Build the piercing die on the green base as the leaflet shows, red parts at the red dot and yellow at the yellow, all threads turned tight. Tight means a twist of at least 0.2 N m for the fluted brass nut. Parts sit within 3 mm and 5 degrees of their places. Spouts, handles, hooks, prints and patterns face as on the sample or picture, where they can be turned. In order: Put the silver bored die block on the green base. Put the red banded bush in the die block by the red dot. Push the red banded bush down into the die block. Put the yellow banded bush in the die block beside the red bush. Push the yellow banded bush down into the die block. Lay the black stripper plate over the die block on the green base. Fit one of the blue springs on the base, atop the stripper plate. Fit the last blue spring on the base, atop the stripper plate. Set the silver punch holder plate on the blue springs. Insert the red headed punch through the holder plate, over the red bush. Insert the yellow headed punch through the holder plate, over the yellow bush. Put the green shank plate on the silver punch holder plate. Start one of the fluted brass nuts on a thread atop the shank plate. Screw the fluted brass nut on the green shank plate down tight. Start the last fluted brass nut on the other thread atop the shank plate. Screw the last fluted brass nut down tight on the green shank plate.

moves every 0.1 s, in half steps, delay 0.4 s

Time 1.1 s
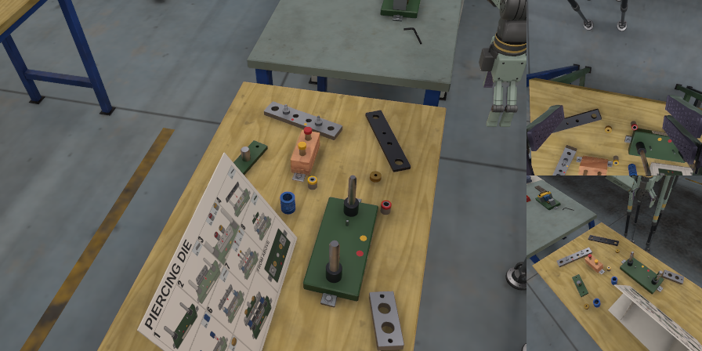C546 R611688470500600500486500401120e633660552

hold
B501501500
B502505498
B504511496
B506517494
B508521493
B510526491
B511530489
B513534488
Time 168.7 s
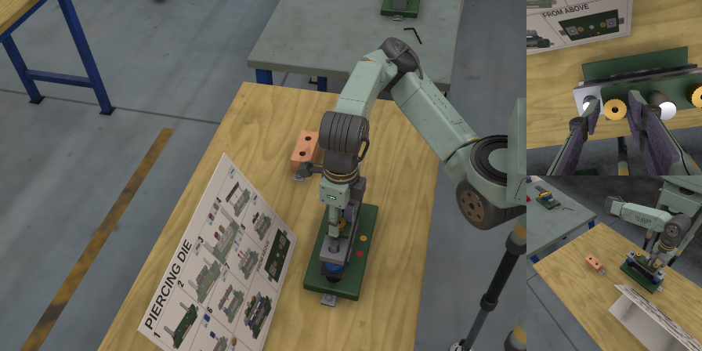C546 R522713418499600500538500593037e560676496

R500500500500382500500e502498501
R500500500500384500500e508490501
R500500500500386500500e504494500
R500500500500382500500e500500500
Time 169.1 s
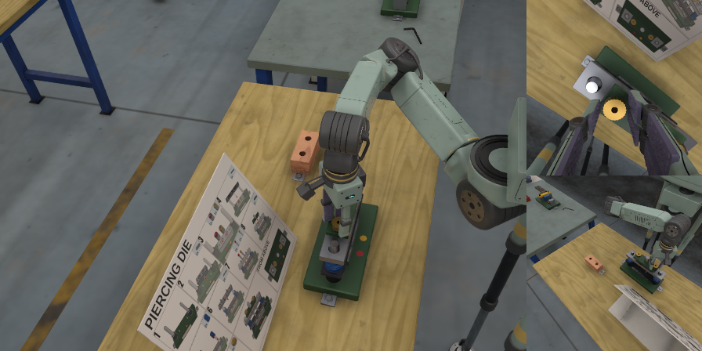C546 R522713418499600500458500591037e560676497

R500500500500382500500e498500499
R500500500500382500500e501496498
R500500500500384500500e498500499
R500500500500382500500e496502498
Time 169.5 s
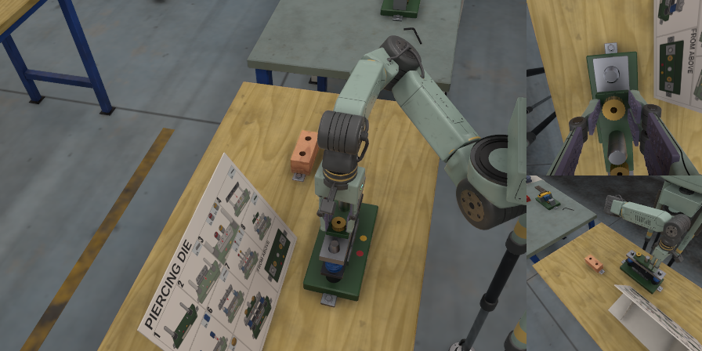C546 R522713418500600499405500531037e561675497

R500500500500382500500e500498500
R500500500500384500500e501496498
R500500500500384500500e496500498
R500500500500384500500e495502498
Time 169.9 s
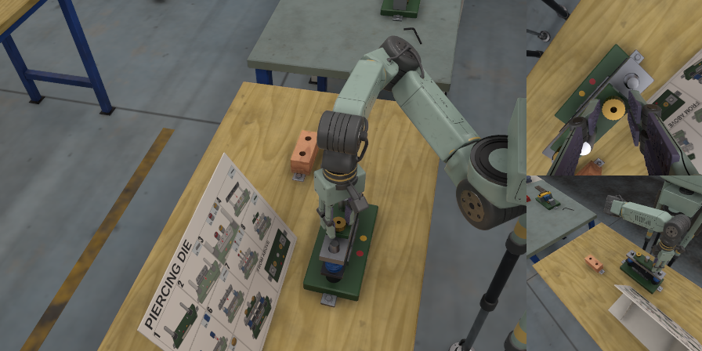C546 R522713418500600499413500451037e561675496

R500500500500386500500e499498497
R500500500500392500463e492510499
R500500500500418500500e496506500
R500500500500450500500e505490498
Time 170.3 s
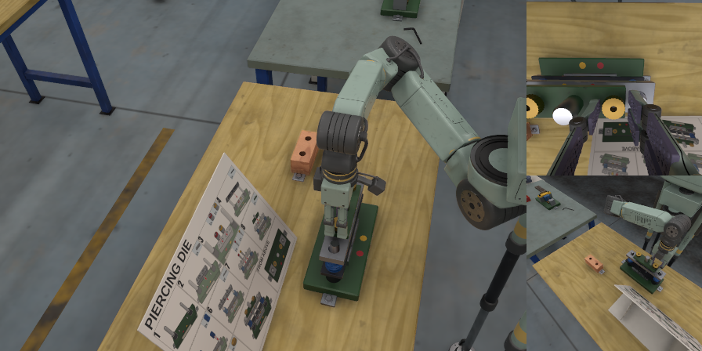C546 R522713418501600500478500402037e560675496

R500500500500478500500
hold
hold
hold
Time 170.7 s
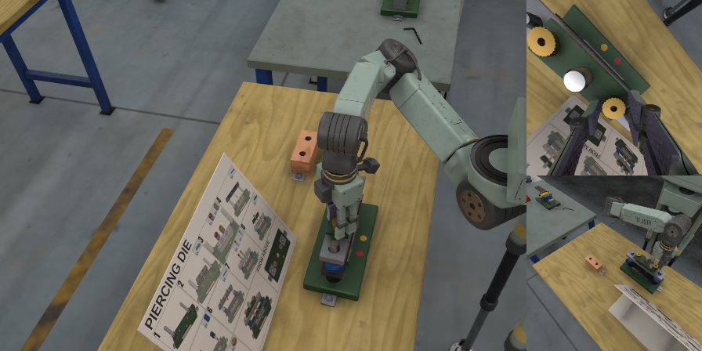C546 R522713418501600500549500413034e559676496

hold
R500500500500544500500e521470498
R500500500500588500500
R500500500500610500500e533454495
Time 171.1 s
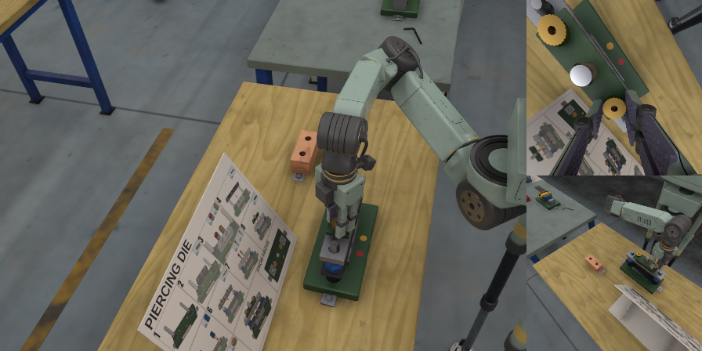C546 R522713418500600501557500418028e560675496

R500500500500612500500e519474495
R500500500500612500500e507492499
R501500498500612500500e500502500
R501498498500612500500e497504501
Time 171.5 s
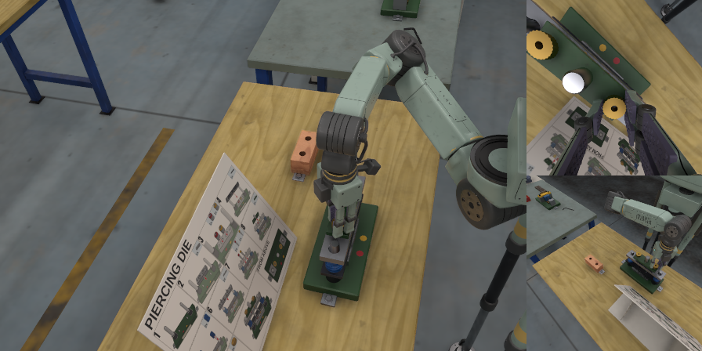C546 R522713418501600500531500405028e564669496

R501498498500612500500e500498500
R499498497500610500500e503496499
R499498497500612500500e498502499
R499498497500610500500e496504500
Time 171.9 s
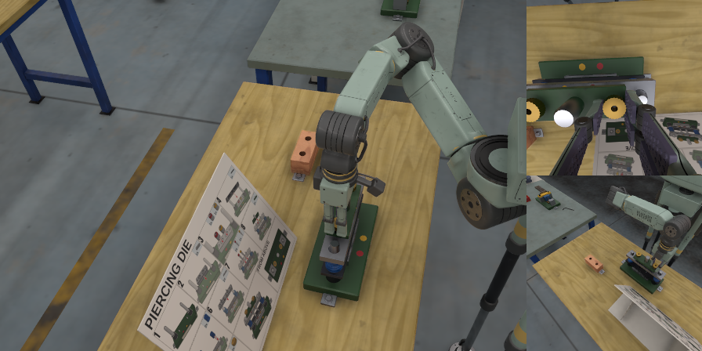C546 R522713418501600500454500411028e567667495

R499498497500610500500e500498500
R497498497500612500500e501494498
R497498497500610500500e498500499
R497498497500610500500e496500498
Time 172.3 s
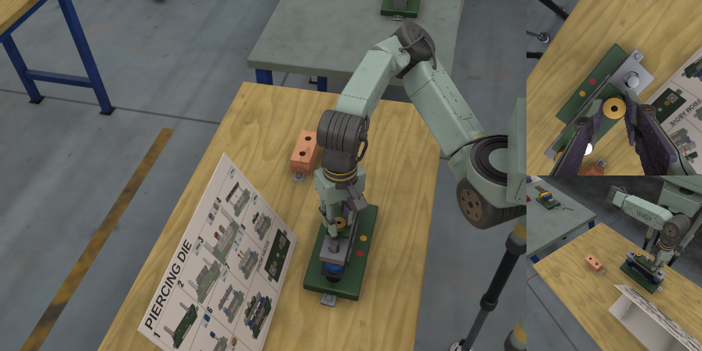C546 R523713418500600499404500471028e567667496

R497498497500612500500e499496497
R497498497500610500500e499496497
R496498498500612500500e496500498
R496498498500612500500e494502499
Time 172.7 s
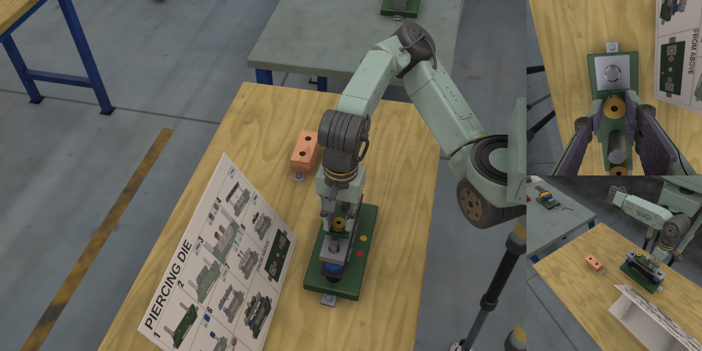C546 R523713418500600499412500547028e567667496

R496498498500612500500e499496497
R496498498500610500500e499494497
R496498500500612500500e496500498
R496498500500614500500e495502498
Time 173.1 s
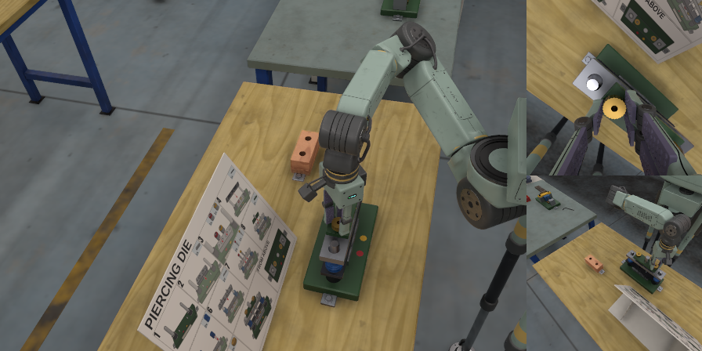C546 R523713418499600500471500596028e567666496

R496498500502616501500e499496497
R497498501502616501500e502490496
R497498501502610501500e508484497
R498498499500576500500
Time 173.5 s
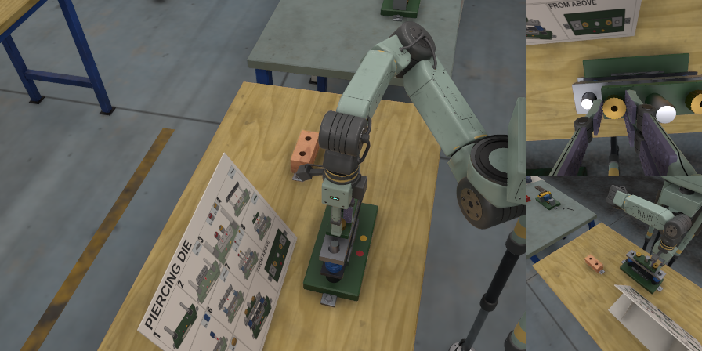C546 R523713418500600500547500588028e567666495

R498498499e505492498
R498498499499512502500e502500501
hold
hold
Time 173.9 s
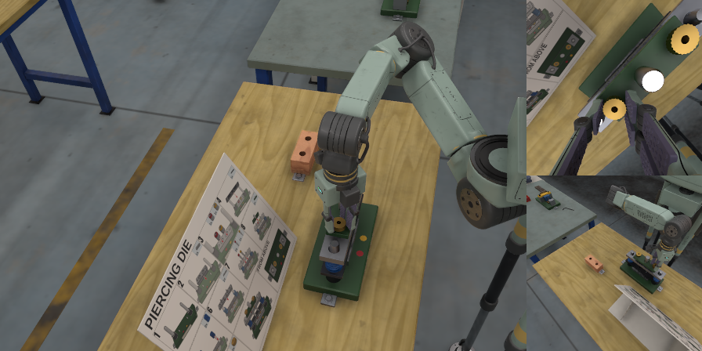C546 R523713418500600501595500531029e567665495

R498498499499506502510
R498498499499506502509
hold
hold
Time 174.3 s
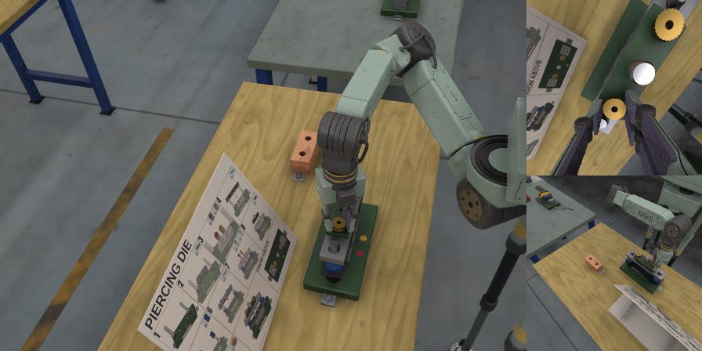C546 R523713418500600501598500520028e567665495

R502498501
R502486501
R500468500
R500444500
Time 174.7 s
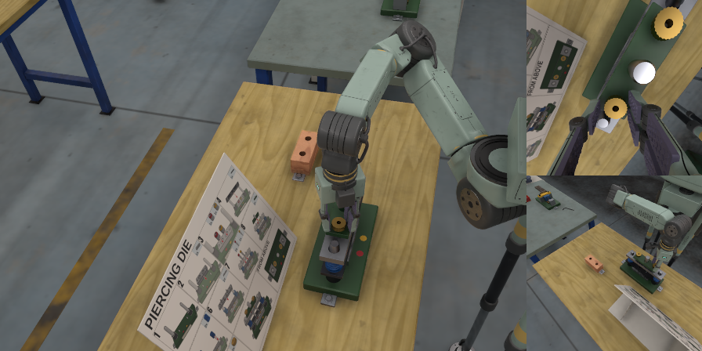C546 R522713418499600500598500517037e567665495

R500426500500500500538
R500418500
R500422500e499474482
R500442500
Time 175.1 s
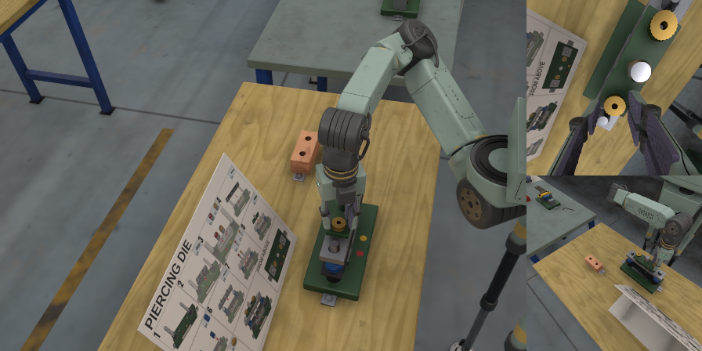C546 R522710418499600501599501517037e568663494

R500464500
R500482500
hold
hold
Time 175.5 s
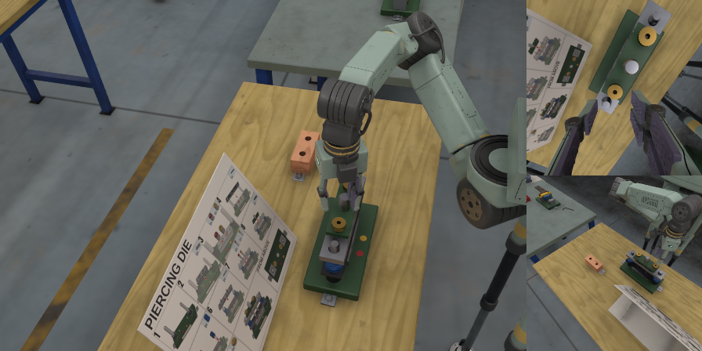C546 R522694418499600500599501517048e569657491

hold
hold
hold
hold
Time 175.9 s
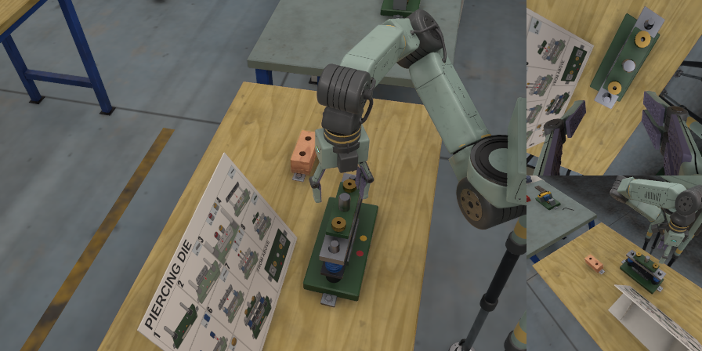C546 R523689418499600500599501517075e569656490

hold
hold
hold
hold
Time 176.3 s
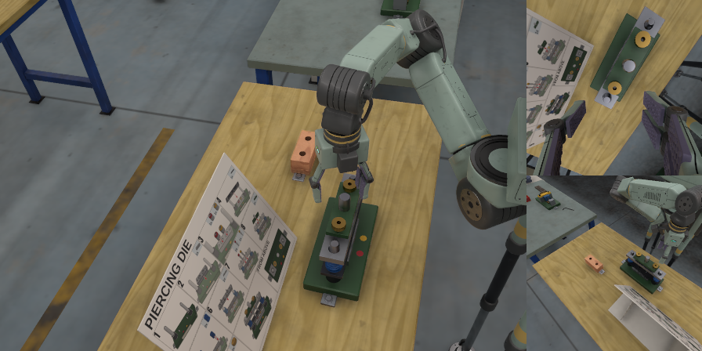C546 R522689418499600501599501517075e569656490

hold
hold
hold
hold
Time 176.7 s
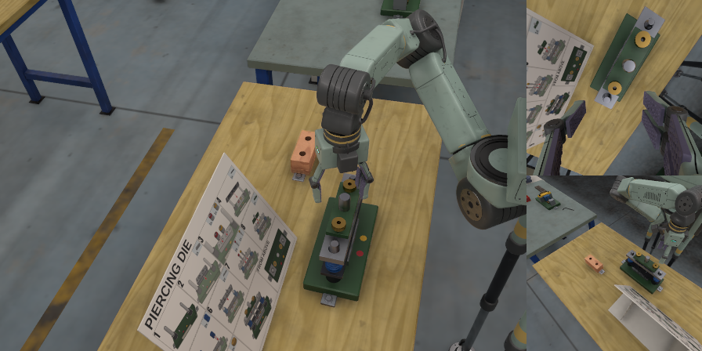C546 R522689418499600501599501517075e569656490

done
